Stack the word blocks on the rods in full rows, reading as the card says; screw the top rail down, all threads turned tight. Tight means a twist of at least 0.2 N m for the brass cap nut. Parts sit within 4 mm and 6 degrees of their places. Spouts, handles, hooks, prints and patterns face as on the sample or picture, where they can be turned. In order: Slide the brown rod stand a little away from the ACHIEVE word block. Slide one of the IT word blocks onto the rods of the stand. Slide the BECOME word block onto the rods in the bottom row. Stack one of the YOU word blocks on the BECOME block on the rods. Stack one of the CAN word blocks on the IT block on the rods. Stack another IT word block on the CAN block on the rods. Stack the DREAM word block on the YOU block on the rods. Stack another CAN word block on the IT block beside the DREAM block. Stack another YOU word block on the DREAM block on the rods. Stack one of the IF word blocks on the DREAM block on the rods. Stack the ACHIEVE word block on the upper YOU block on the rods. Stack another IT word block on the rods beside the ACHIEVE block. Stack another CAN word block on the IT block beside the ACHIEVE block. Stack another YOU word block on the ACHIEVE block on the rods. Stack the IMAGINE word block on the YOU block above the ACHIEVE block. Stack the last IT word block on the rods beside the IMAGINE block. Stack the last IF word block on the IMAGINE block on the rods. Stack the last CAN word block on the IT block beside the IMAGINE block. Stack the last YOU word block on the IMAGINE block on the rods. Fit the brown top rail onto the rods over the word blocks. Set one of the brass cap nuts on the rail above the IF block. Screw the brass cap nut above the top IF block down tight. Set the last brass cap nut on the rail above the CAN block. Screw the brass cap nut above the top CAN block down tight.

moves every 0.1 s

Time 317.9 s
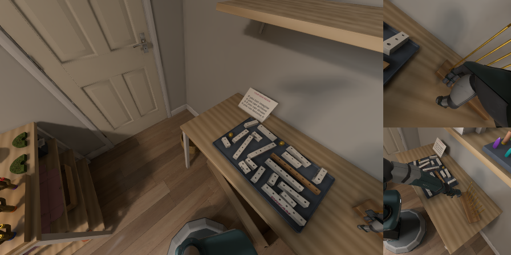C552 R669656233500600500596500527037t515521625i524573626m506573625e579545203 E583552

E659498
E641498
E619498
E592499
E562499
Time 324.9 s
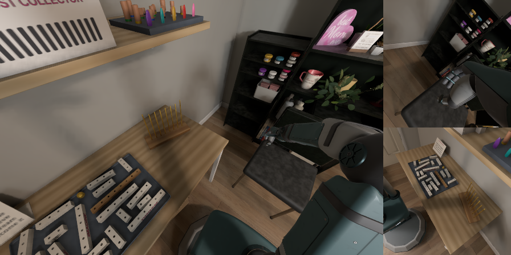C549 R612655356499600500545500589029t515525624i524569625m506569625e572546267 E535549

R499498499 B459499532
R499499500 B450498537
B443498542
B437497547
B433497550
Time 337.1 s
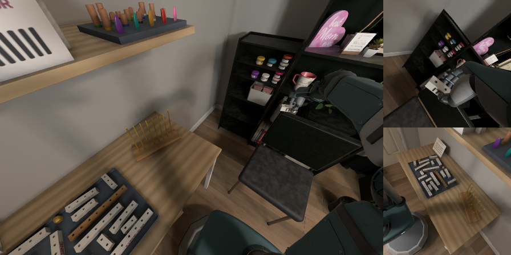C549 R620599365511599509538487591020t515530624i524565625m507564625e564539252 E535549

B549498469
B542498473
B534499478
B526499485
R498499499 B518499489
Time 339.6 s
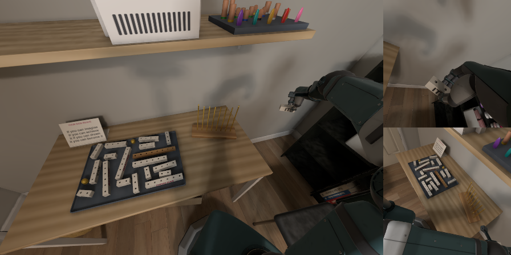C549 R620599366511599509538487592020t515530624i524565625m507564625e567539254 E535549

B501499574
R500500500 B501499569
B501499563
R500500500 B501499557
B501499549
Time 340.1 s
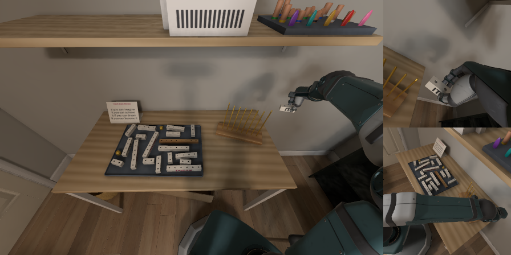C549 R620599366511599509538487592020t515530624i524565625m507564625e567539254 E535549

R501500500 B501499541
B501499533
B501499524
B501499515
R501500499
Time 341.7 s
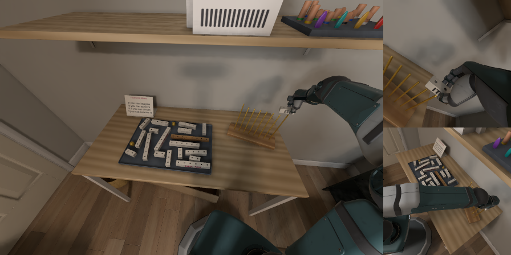C549 R621602366513599510538486592020t515530624i524565625m507564625e567539255 E535549

hold
R500501500
R500503500
R500505499
R500505499
R501504499500500499500
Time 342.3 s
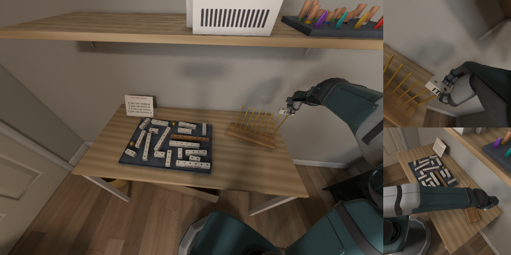C549 R621604366513599510538486592020t515530624i524565625m507564625e567539255 E535549

R501504500
R500504500
R500504500500500500500
R500504500
R500503500
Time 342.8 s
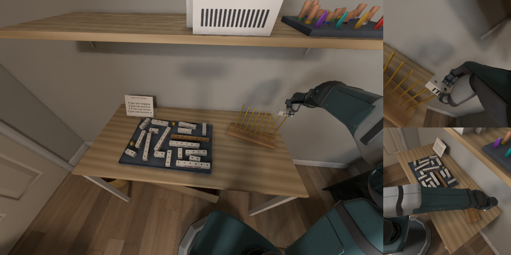C549 R621606366513599510537485592020t515530624i524565625m507564625e567539256 E535549

R500502500t500509498m499496499
hold
hold
hold
hold
R500503499
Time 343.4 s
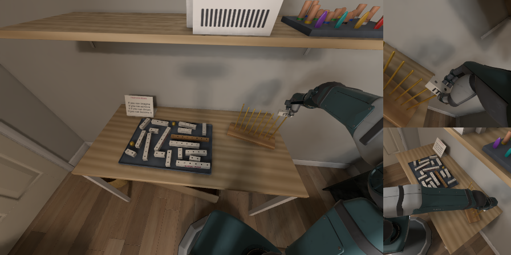C549 R621607366513599510537485592020t515529624i524564625m506564625e567539256 E535549

R500506499501501501500
R500507499
R500506499
R500504500
hold
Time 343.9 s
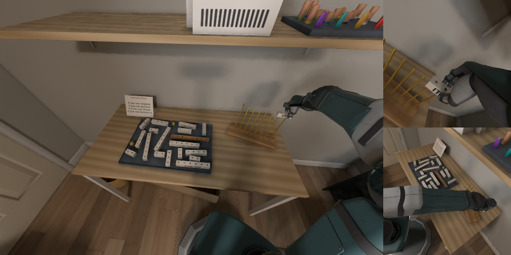C549 R621609365513599511538485591020t515530624i524564625m506565625e567539256 E535549

hold
hold
R500505500t501507498m500497499
R500510500t501505499i500497499
R500513500t501504499m500498500
R500513500
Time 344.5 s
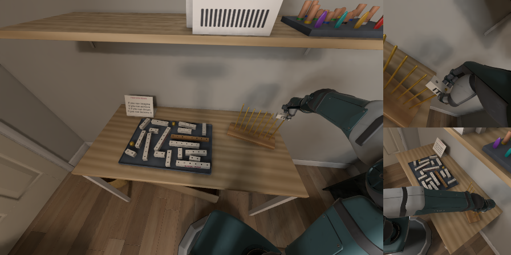C549 R621613365513599511538485591021t515529624i524565625m506565625e568540257 E535549

R500512499501503503500t501503499i500498499
R501512499501506506500
R502511499502509509500
R503510498502512511500
R504508498502513512500
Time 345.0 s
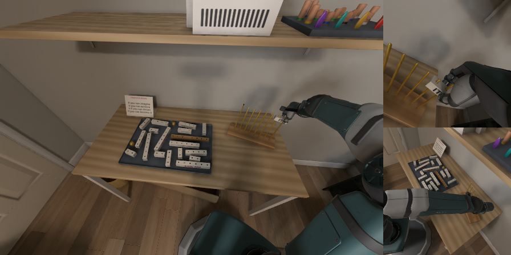C549 R622619365503599512551488585021t515529624i524565625m506566626e569541259 E535549

R504508498502513511500t501502500
R504509497502514511500
R504509497502514511500
R503511497502513510500i500499500
R503512497502511509500
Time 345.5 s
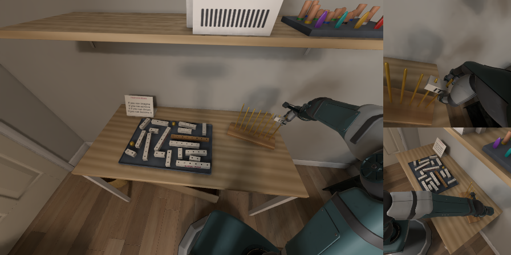C549 R623623364486597518571497570022t515528624i524564625m506567626e571542260 E535549

R502515498m500495498
R502518499500502502500t500503499
R502523500
R501527500500500500500
R500529500
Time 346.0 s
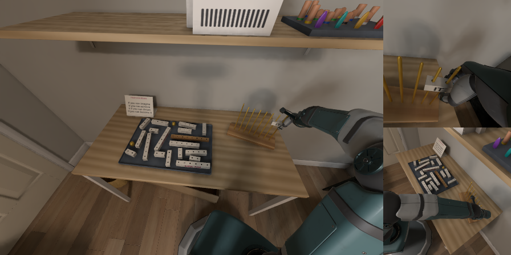C549 R623634364483597519575500566016t515532623i524564625m506562624e573544264 E535549

R500530500
R501531500
R501530499
R500528499
R500525500
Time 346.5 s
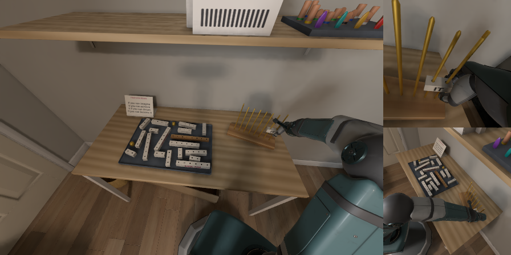C549 R623648364483597519575500566016t515533623i524563625m506562624e577548270 E535549

R500522500
R501518500
R500514499
R500511500
R500508500
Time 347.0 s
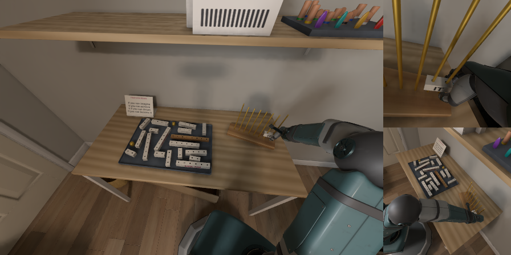C549 R623658364483597519575500566016t515533623i524564625m506562624e579552274 E535549

R500505500
hold
hold
hold
Rt500499500m500501500
Rt500495501i500503501m500504501
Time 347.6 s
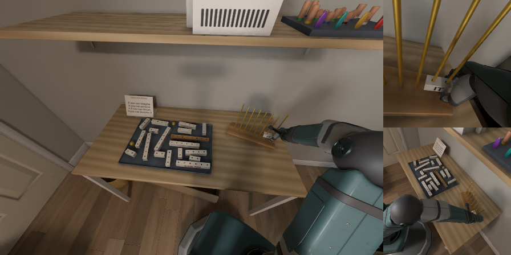C549 R623659364483597519575500566016t515532623i524564625m506563624e579552274 E535549

R500499499t500491501i500507501m500508501
Rt500491501i500507501m500508501
Ri500505500
hold
R500498500
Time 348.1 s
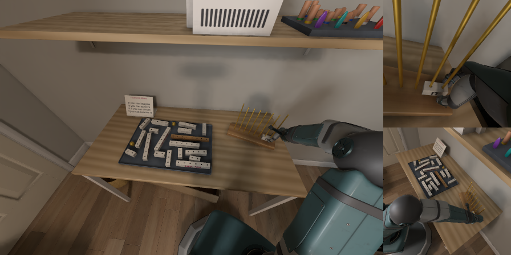C549 R623659364483597519575500566034t515523624i524571625m506571626e579552274 E535549

R500490500
R500479500
R500464500
R500452500
R500445500
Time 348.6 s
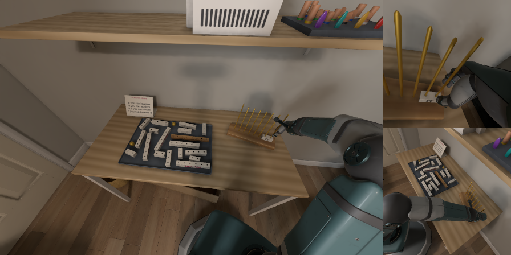C549 R623645364483597519575500566034t515523624i524571625m506571626e576547268 E535549

R500444500
R500443500
R500443500
R500446500
R500451500
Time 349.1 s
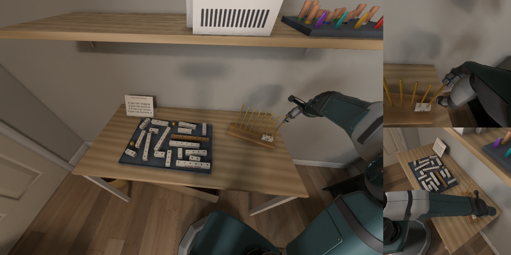C549 R623614364483597519575500566034t515523624i524571625m506571626e570541259 E535549

R498459501500499500500
R493467502500497499500
R481478504499493498500
R469487506498489496500
R459495509498485494500
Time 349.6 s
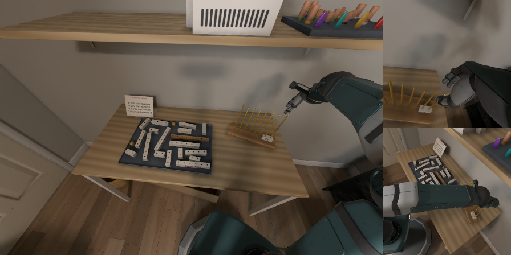C549 R614601365486598516567498574034t515523624i524571625m506571626e567539255 E535549

R453501510498483494500
R449503509498482494500
R448503508499482493500
R448502507499482493500
R448502507499482493500
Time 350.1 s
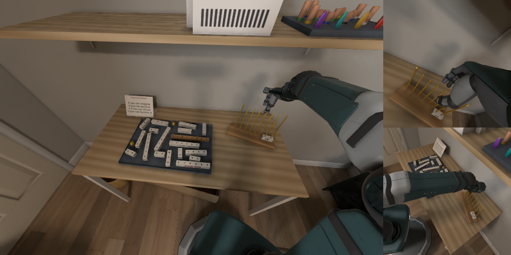C549 R589602369494599509539494592034t515523624i524571625m506571626e561537253 E535549

R448503507499482494500
R448503506500482494500
R449507504500483494500
R450511503500483494500
R449515503501483494500
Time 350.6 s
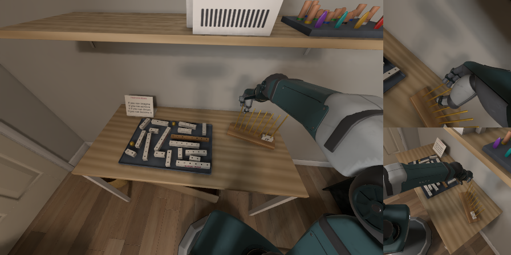C549 R567605372502600508510491599034t515523624i524571625m506571626e556537252 E535549

R448517502501482493500
R447517501501482493500
R447517500501482493500
R447517499501482494500
R447518498502482494500
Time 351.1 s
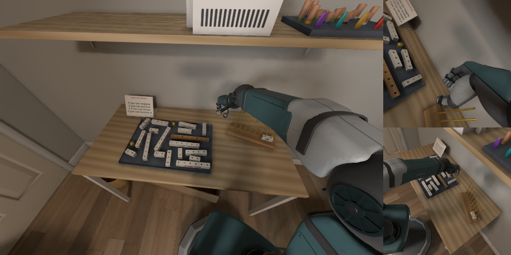C549 R539615372513598513473491596034t515523624i524571625m506571626e551538255 E535549

R446518497502482494500
R446517496502482493500
R446517496502482493500
R446518495503482494500
R446518494503482494500
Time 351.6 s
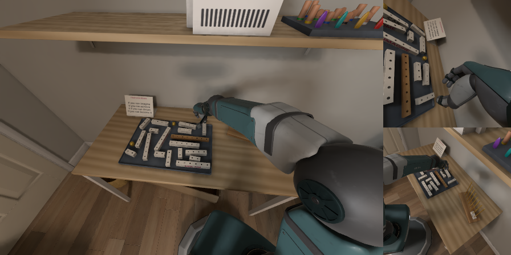C549 R515623371519596521446492584034t515523624i524571625m506571626e545540259 E535549

R446518492504482494500
R446518492504482494500
R445518491504482494500
R445518490504482494500
R445518489504482494500
